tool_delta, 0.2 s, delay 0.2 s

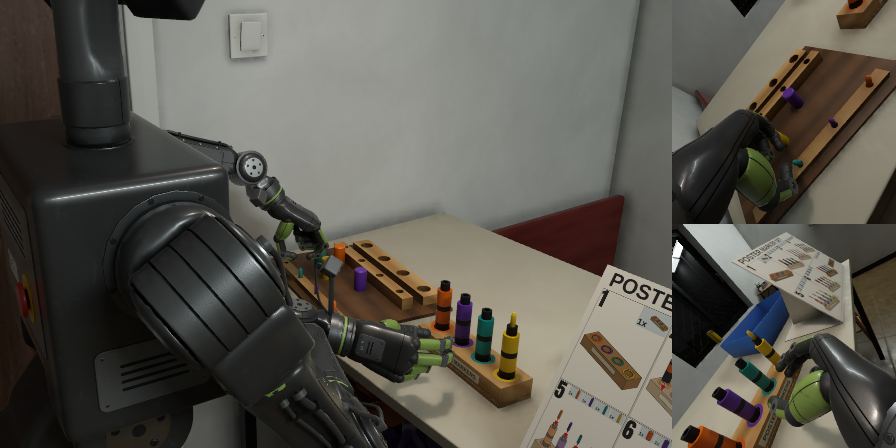R 163 561 969, 77 28 58, 60 0 -80, 33, tips 15 23 124, 24 70 125, 6 71 125, -10 40 66, -22 39 59. L -60 591 1330, 0 100 0, -99 0 -14, 8, tips 18 -31 106, 18 -63 108, 6 -44 74, -10 -40 66, -22 -39 59. Base. Camera 1405, 1 36 93, 100 -2 0

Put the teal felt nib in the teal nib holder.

R500500500500500500499t500500500i500501500m500500500r500500499l500500500 L499500511500500501499t500499501i500501500m500500500r500500500l500500499 B500500500
